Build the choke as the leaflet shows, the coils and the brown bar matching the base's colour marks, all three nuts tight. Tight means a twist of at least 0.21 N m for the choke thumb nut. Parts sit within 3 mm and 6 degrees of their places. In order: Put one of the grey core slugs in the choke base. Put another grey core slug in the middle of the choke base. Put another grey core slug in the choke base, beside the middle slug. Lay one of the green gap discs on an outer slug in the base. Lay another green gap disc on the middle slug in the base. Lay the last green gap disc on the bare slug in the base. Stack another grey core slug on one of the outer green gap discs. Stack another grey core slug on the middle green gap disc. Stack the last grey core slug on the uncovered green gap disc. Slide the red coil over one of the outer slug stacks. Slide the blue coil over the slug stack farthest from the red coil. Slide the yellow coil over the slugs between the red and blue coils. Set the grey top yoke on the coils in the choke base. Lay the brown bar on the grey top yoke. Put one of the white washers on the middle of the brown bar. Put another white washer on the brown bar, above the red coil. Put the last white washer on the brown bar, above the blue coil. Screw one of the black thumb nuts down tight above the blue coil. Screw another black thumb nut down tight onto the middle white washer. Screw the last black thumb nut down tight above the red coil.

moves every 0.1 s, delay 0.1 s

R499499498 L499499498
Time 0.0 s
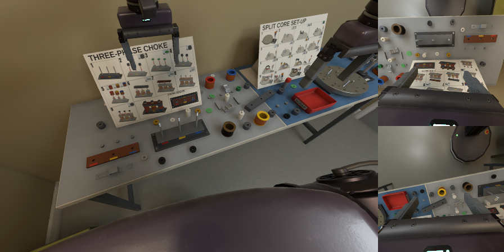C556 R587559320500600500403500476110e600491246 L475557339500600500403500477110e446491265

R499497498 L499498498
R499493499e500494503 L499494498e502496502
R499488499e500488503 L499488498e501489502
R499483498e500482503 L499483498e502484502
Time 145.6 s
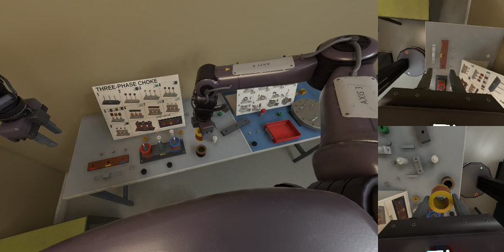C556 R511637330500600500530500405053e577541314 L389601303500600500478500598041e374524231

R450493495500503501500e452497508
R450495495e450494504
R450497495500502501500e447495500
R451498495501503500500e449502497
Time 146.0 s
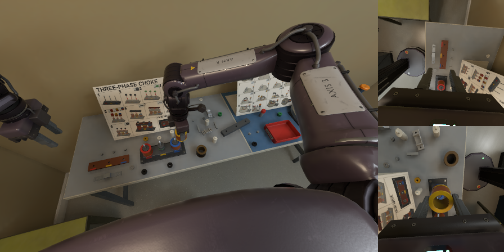C556 R488635328500600500527500404053e556538318 L390602303500600500478500598041e375524231

R452497495e452504494
R462498496500501501500e461505493
R475498497500501501500e474504494
R489498498e485502496
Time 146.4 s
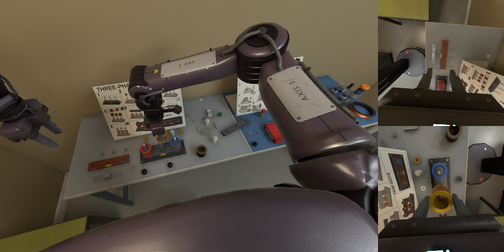C556 R467635327501600500524500403053e536538316 L390602303500600500478500598041e375524231

hold
hold
hold
hold
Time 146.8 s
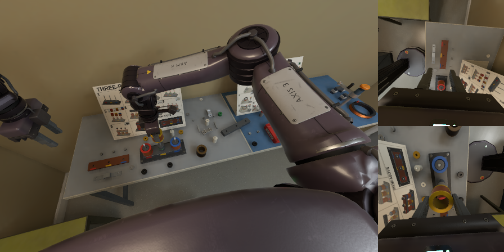C556 R464634326500600500524500403053e533538315 L390601303500600500478500598041e375524231

hold
R502505499
R503512498
R503521498
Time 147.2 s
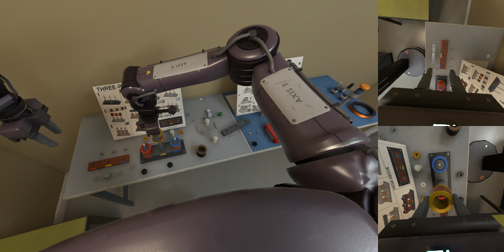C556 R464635326500600500524500403053e533539315 L390602303500600500478500598041e375524231

R503526499
R502524498
R501518499
R501512499
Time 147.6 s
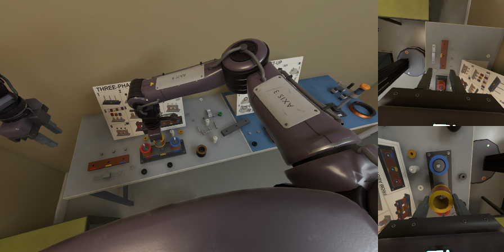C556 R464646326500600500524500403053e531546315 L390601303500600500478500598041e375524231

R501507499
R502505499
R502507499
R502513499
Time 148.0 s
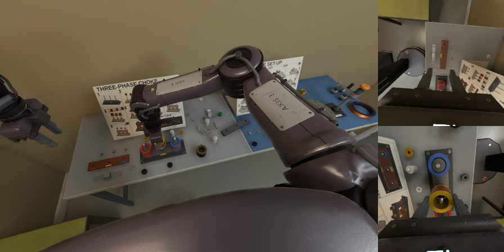C556 R464651326500600500524500403053e531548315 L390601303500600500478500598041e375524231

R502519499
R501520499e491512497
R501518499e490511497
R501512499e494507497
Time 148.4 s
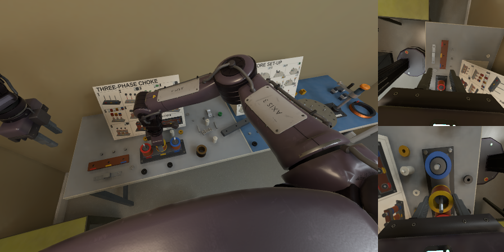C556 R464659326500600500524500403053e528553314 L390602303500600500478500598041e375524231

R502506499500501500510
hold
R502500498500500500500
hold
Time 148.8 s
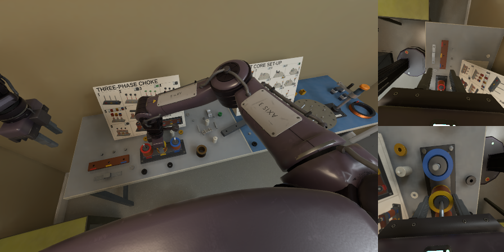C556 R464663326500600500523500403053e527555314 L390602303500600500478500598041e375524231

hold
R501500499
hold
hold
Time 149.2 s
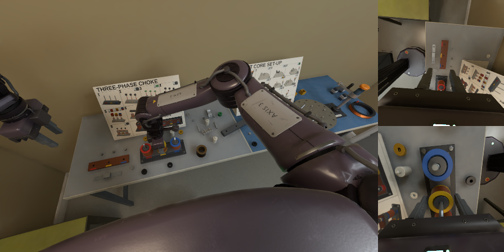C556 R464663326500600500523500403063e527555314 L390602303500600500478500598041e375524231

hold
hold
hold
R502499499
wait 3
R502487499
R502474499
R501461499
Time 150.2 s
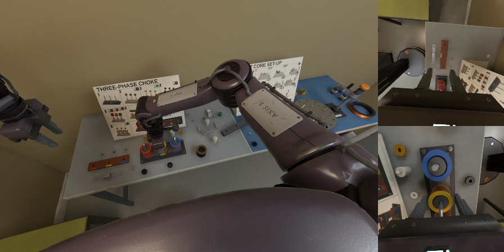C556 R464661326500600500523500403063e528554314 L390602303500600500478500598041e375524231

R503453499500500500483
R510455502500499500500
R519464506
R533482511500498500500e526483504
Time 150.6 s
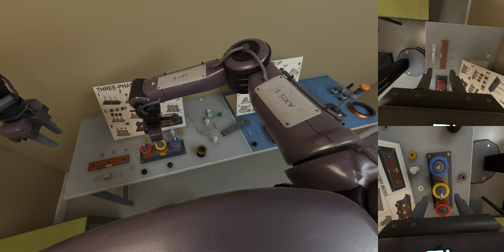C556 R466643327500600500524500403063e534544316 L390602303500600500478500598041e375524231

R545498516500496500500e534492505
R550505517499496500500e537497504
R551507517499497500500e537499502
R549508517500496500500
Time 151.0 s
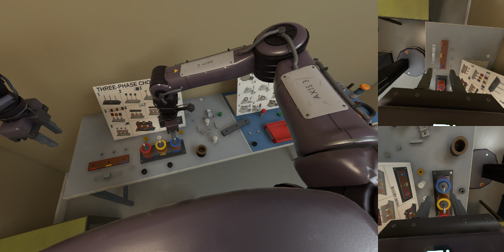C556 R483639333500600500528500404046e550538318 L390601303500600500478500598041e375524231

R548508517501496500500
R549509516500496500500
R549510517500497500500
R549511517500497499500e527499494
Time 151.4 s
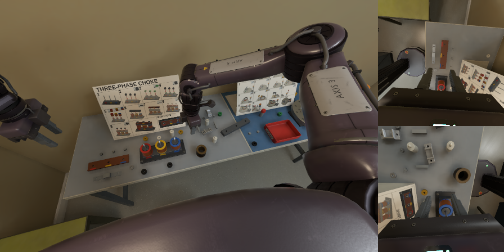C556 R505643341500600500534500406046e567539317 L389602303501600500478500598041e375524231

R550511517500496499500
R549510517500496500500
R549509517500497500500e528510491
R549510517501497500500e525513491
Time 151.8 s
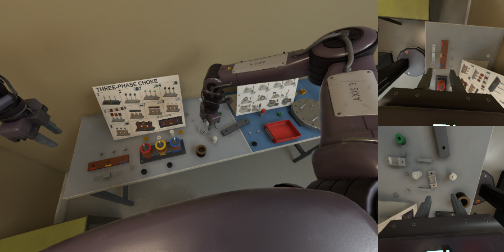C556 R526648349500600500539500408046e579539313 L389601303500600500478500598041e374524231

R549510517501496500500e522514491
R549510517500496500500e518511492
R549510516500497500500e511508494
R548510517500497500500e512513494
